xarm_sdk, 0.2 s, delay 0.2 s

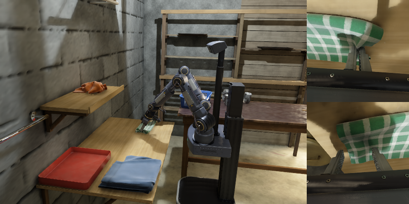R 525 -173 29, 42 -3 -91, 11 99 2, 59. L 547 40 22, 42 -5 -91, 12 99 0, 5. Base. Camera 177 1826 770, 15 -95 -27, -99 -16 2
right.set_servo_cartesian([525.0, -173.0, 28.9, 178.8, 24.8, 173.0])
right.set_gripper_position(453)
left.set_servo_cartesian([547.1, 40.3, 21.8, 179.9, 25.0, 173.2])
left.set_gripper_position(38)
base.move(0.0, 0.0, 0.0)

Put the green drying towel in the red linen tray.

right.set_servo_cartesian([525.5, -174.3, 23.3, 178.8, 24.8, 173.0])
left.set_servo_cartesian([546.9, 40.4, 21.6, 179.9, 25.0, 173.2])
left.set_gripper_position(34)
